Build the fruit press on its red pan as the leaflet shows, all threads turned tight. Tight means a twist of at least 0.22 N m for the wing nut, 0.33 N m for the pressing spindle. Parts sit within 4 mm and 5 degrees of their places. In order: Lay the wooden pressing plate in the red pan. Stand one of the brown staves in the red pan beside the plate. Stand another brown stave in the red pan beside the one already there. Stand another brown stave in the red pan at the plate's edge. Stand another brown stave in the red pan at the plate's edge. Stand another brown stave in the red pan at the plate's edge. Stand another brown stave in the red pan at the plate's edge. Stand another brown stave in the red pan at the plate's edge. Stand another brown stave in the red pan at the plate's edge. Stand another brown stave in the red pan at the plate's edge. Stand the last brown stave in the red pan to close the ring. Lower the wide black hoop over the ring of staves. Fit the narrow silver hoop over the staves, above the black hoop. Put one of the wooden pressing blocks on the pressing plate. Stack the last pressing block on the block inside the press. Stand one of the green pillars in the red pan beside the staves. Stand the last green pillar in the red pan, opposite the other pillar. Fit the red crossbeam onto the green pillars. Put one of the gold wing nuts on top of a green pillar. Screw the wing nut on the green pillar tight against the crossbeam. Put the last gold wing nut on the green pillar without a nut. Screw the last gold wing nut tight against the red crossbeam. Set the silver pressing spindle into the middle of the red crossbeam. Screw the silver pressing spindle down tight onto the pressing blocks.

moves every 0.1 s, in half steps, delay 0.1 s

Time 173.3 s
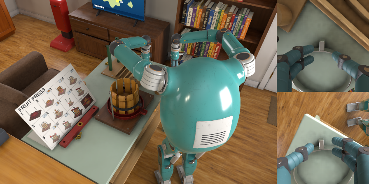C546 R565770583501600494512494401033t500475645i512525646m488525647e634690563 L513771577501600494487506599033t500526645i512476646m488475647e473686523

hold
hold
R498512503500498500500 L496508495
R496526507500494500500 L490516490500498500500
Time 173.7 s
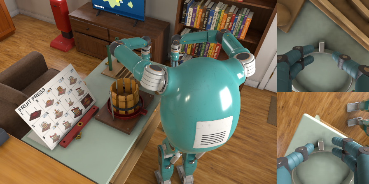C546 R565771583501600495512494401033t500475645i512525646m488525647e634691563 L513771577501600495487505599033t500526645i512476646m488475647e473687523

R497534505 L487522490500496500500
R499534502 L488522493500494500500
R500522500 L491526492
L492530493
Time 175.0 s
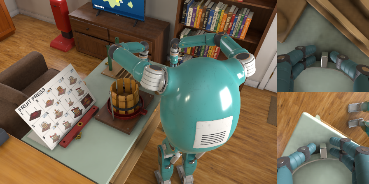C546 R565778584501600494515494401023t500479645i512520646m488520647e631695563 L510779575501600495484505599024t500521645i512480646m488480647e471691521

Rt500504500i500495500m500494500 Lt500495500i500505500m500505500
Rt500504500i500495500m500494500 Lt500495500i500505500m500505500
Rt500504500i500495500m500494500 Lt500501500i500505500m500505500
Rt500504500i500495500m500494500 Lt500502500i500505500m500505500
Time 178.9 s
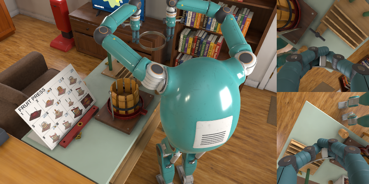C546 R550699571501600495515494401000t500489645i512498642m488513647e622653558 L496700562500600494485506599000t500514645i512503642m488490647e459653502

B484498527
B474497544
Lm500517493 B467495556
B465495559
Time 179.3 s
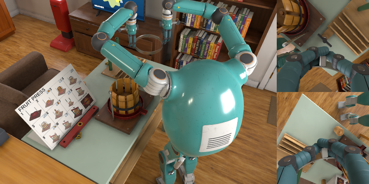C546 R542699561502600494524494403000t500489645i512498642m488513647e617653555 L489701547501600494476506597000t500514645i512503642m488490647e458653487

Rt500510496m500483493 B467495554
B475496542
B486498525
hold
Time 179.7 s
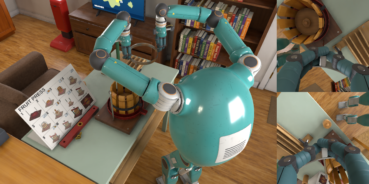C546 R533699541503600495539495408000t500489645i512498642m488513647e607653547 L483700519501600495461505592000t500514645i512503642m488490648e461653454

hold
hold
Lt500489496i500501500m500517492
hold
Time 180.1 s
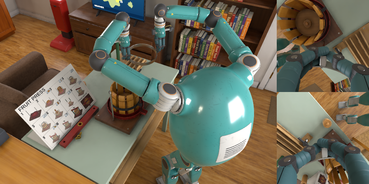C546 R532699542503600495539494408000t500489645i512498642m488513647e606653546 L482701520502600494461506592000t500514645i512503642m488490648e461653452

hold
Ri500499500m500482492
hold
hold
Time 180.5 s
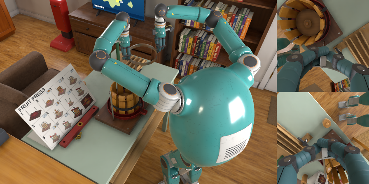C546 R533699541503600495539494408000t500489645i512498642m488513647e606653546 L483700519501600495461506592000t500514645i512503643m488490648e461653452

hold
R490492476500508500500 L494490494501506499500
R481488454500516500500 L479488488501516499500
R469492431499522501500 L466492478501522499500
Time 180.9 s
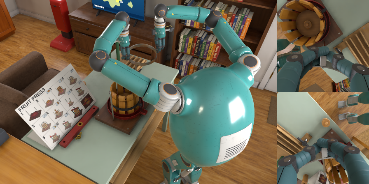C546 R532698540503600495537494407000t500489645i512498643m488513647e605652546 L482700519501600495463506593000t500514645i512503643m488490648e461653451

R463500417499528501500 L458500471500526500500i500501499m500518491
R459504413499530501500 L458506468500528500500
R459508413499530501500 L458508468500530500500
R456510413499530501500 L460510470501530499500
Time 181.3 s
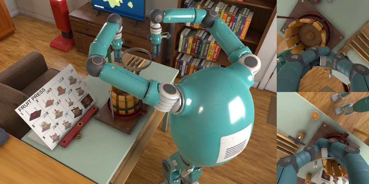C546 R525699522502600495516494402000t500489645i512498643m488513647e598650541 L471700512500600494483506598000t500514645i512503642m488491647e459654444

R455510412500530500500 L461510468501530499500
R453512413500530500500 L463514470500530500500
R453518416500530503500 L467518471500528500500
R455528420500530503500 L470526474500528500500
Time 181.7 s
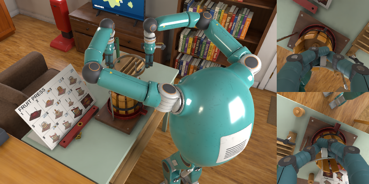C546 R516702503501600495495495400000t500489645i512498643m488513647e588648533 L462703505499600495505505600000t500514645i512503642m488491647e456656436

R458536426499532501500 L474536478499530499500
R464548437499532501500 L486550489499530499500
R471560452500530503500 L494562500500530500500
R478568465500530503500 L504568513500530500500e496516507
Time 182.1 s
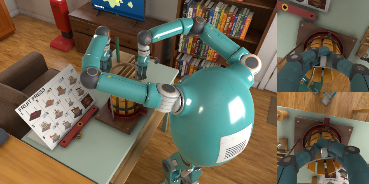C546 R509711488500600495474495404000t500489645i512498643m488513647e578650524 L456712501498600495527505596000t500514645i512503642m488491647e455659431

R484568476499530501500 L513568521499528499500
R487558485499524501500 L514558520499522499500
R489544492501518501500 L510546513501516499500i500500501m500519491
R493524496501512501500 L507526504
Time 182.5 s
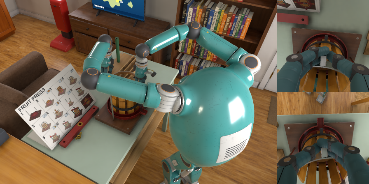C546 R507724483499600495457495410000t500489645i512498643m488513647e574656521 L457725505497600495544506590000t500514645i512503642m488491647e454663434

hold
hold
R496500504
L504502499497500500500
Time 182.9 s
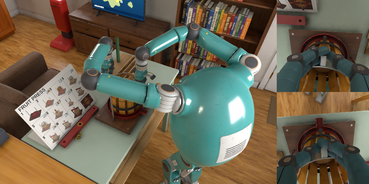C546 R506727482498600495454495411000t500489645i512498643m488513647e573657520 L458727506497600496546505589000t500514645i512503643m488491647e454665434

R497504506499500504500 L504504499496500501500
R499506507497500506500 L506506500496498501500
R499508510494500506500 L507506501494498503500
R499508510 L507506501494498503500i500501499
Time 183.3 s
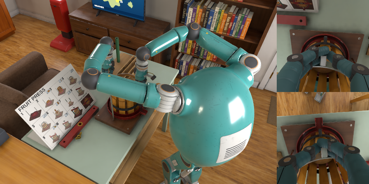C546 R506728482496600493455492411000t500489645i512498643m488513647e574657522 L458729506496600494546508589000t500514645i512503643m488491647e454665435

R497514509497502503500 L506514500
R496520504m500481492 L503522497
R496526504 L504528496
R494526503 L504528499
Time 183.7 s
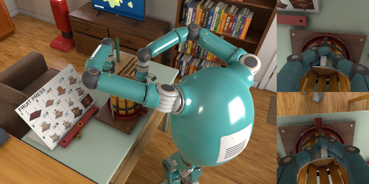C546 R507731483495599491455490411000t500489645i512498643m488513647e575660524 L458731506494600492545510589000t500514645i512504642m488491647e454666437

R496524504 L504526499
R496522504 L506524497
R496520504 L506520497
R496514504 L504516499
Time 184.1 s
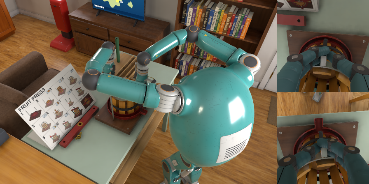C546 R507737483495599491455490411000t500489645i512497642m488512647e574662524 L458737506494600492545510589000t500514645i512504642m488491647e453668438

R496506504 L504510499
hold
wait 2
R501498501t500505498m500490496 L500500500t500494498m500510496
R506498500t500500499m500499500 L494500503t500499500m500501500
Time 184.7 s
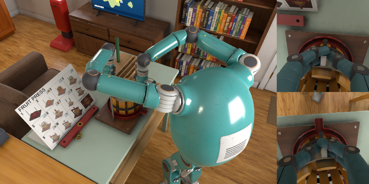C546 R507739483495599491455490411000t500489645i512497642m488512647e574664524 L458739506494600492545510589000t500514645i512504642m488491647e453669438

Rt500499500i500502500m500501500 Lt500501500i500498500m500499500
R504500499t500498500i500503500m500503500 Lt500503499i500497500m500497499
Rt500497500i500505501m500504500 Lt500504499i500495500m500497499
Rt500492500i500514502m500507499 Lt500508500i500486502m500490499
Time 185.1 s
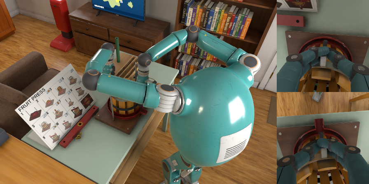C546 R507738483495599491455490412003t500487646i512499642m488515648e574663525 L457739507495600492545510589004t500516645i512503642m488488648e453669438

Rt500488500i500521503m500510499 Lt500511500i500477503m500487499
Rt500491500i500519503m500508499 Lt500507500i500479503
Ri500513502 Lt500502500i500486502m500494500
Ri500507501m500501500 Li500493501
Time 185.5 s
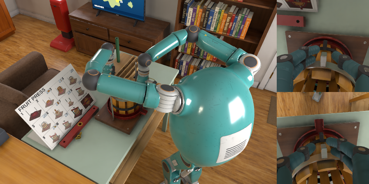C546 R508738483495599491454490412027t500476646i512517645m488523647e574663525 L457739507495600492545510589029t500526645i512483645m488477646e453669438

R500484500 L500482500t500508500i500488501m500491500
R500458500 L500456500t500517500i500481501m500483500
R524444515500502500500 L511430497t500516500i500482501m500484500
R560448539501506499500 L531412494m500489500
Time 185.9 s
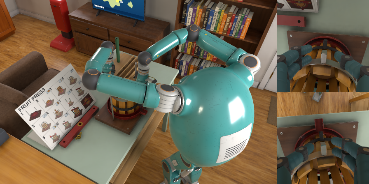C546 R508734483495599491454490412032t500475646i512523646m488525647e575661525 L457735507495600492545510589049t500534645i512469647m488468647e454668438

R587456556501506499500 L564430492e508466500
R597460563501508499500 L599472487t500502500e507476507
R599464565503508497500 L618504481
R599468565501508496500 L623520479
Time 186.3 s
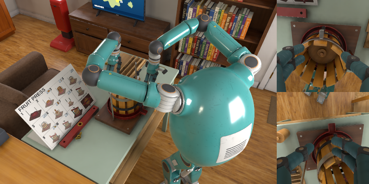C546 R524724494494600493450491414032t500475646i512524646m488525647e591651536 L470721505494600492545509589069t500543645i512457647m488457647e455661437

R597464563501508496500 L622518492501508499500
R599466565501508496500 L625520503501522496500
R599466565503508497500 L619522523503532494500
R597466563501508499500 L610522545503534494500e536512596
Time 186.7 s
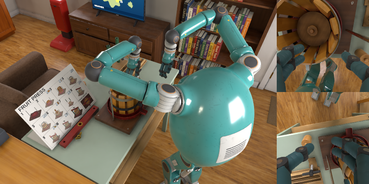C546 R546716508496600494445493417032t500475646i512524646m488525647e614646547 L497725503494600493552509585070t500544645i512457647m488457647e457662447

R594466563501506496500 L603522563503536494500e549512602
R597466563501508496500 L598520577503536494500
R596464562503508497500 L588526579504534496500
R597466563503508497500 L585544576504536496500
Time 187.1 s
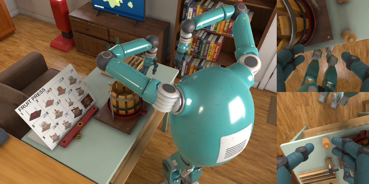C546 R567708522497600496440494420032t500475646i512524646m488525647e640644549 L520730516497600496573505569070t500544645i512457647m488457647e467666469

R596466565503508497500 L569566564504526496500
R596466565500508497500 L549592544504512499500
R596466562500508497500 L526598525
R596464562503508497500 L507582510
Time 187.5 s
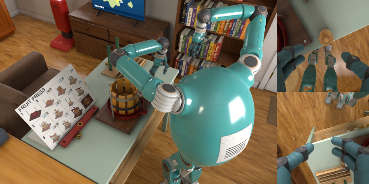C546 R588701536498600497435496424032t500475646i512524646m488525647e665645545 L536744530498600498584502554070t500544645i512457647m488457647e479676485

R596464562503508497500 L499550501
R594466563503506497500 L499520499
R596466565503508497500 L499504499500500500500
R594468563503508497500
